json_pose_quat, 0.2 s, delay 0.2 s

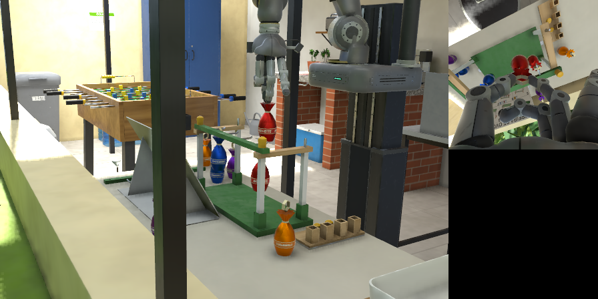R 440 108 379, 4 7 -100, 39 92 8, 20, tips 0 -26 176, 30 126 156, 0 18 179, -30 -25 119. Base. Camera 1205 1333 551, -44 -87 -23, -89 45 1
{"arm": {"position": [0.440, 0.108, 0.379], "rotation": [0.010, 0.201, 0.979, 0.039], "gripper": 0.020, "thumb": [0.000, -0.026, 0.176], "index": [0.030, 0.126, 0.156], "middle": [0.000, 0.018, 0.179], "ring": [-0.030, -0.025, 0.119]}, "base": [0.000, 0.000, 0.000]}

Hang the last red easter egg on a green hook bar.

{"arm": {"position": [0.421, 0.081, 0.294], "rotation": [0.000, 0.007, 0.999, 0.039], "gripper": 0.006, "thumb": [0.000, -0.015, 0.173], "index": [0.030, 0.128, 0.153], "middle": [0.000, 0.003, 0.174]}}
